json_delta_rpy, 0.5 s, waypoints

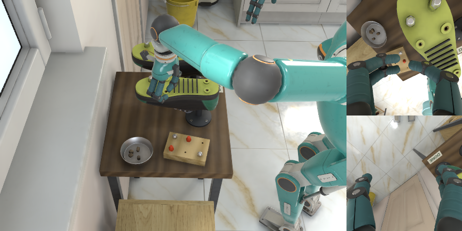R 420 -16 260, 0 0 -100, 0 100 0, 126, tips 0 -75 146, 12 74 147, -12 74 147. L 448 457 193, 1 0 -100, 5 -100 0, 14, tips 0 16 130, 12 -15 131, -12 -15 130. Base. Camera -37 994 971, 41 -48 -77, -76 -65 1

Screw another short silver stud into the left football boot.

{"right": {"position": {"x": 0.2, "y": -0.1, "z": -0.1}}, "left": {"position": {"x": -132.5, "y": 7.4, "z": -12.0}, "rotation": {"roll": -0.1, "pitch": 0.5, "yaw": 31.5}, "thumb": {"thumb_x": 0.0, "thumb_y": 0.6, "thumb_z": 0.0}, "index": {"index_x": 0.0, "index_y": 0.4, "index_z": -0.3}, "middle": {"middle_x": 0.0, "middle_y": -0.5, "middle_z": 0.3}}, "base": {"forward": 0.0, "left": -0.1, "turn_left": 0.0}}
